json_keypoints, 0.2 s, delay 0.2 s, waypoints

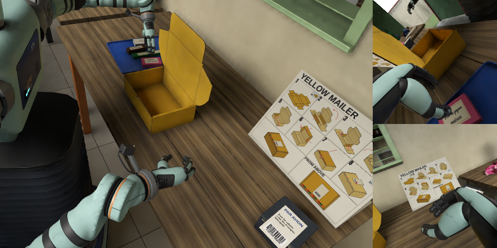R 477 -235 223, 23 88 -42, 97 -26 0, 26, tips 13 20 104, 18 58 105, 4 59 105. L 425 478 96, 0 -7 -100, -28 96 -6, 44, tips 12 -11 105, 17 -67 105, 4 -68 105. Base. Camera 385 -657 776, 16 69 -70, 99 -11 12
{"right": {"points": [448.9, -339.9, 274.0, 454.7, -228.9, 223.1, 498.8, -240.7, 223.0], "thumb": [12.9, 20.5, 104.4], "index": [17.6, 58.5, 105.2], "middle": [3.7, 59.1, 105.1]}, "left": {"points": [425.4, 486.0, 215.5, 416.2, 508.6, 93.8, 433.9, 447.7, 97.8], "thumb": [12.3, -11.4, 104.8], "index": [17.3, -67.4, 105.2], "middle": [3.5, -67.7, 105.3]}, "base": [0.0, 0.0, 0.000]}

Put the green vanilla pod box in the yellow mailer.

{"right": {"points": [449.5, -339.7, 273.2, 455.7, -228.8, 222.6, 499.0, -240.3, 222.5], "thumb": [12.8, 21.0, 104.4], "index": [18.4, 58.4, 105.2], "middle": [3.7, 58.2, 105.1]}, "left": {"points": [434.9, 563.7, 191.8, 424.0, 594.0, 71.8, 445.6, 533.2, 71.8], "thumb": [12.4, -11.6, 104.8], "index": [17.4, -68.6, 105.1], "middle": [3.5, -67.9, 105.2]}}
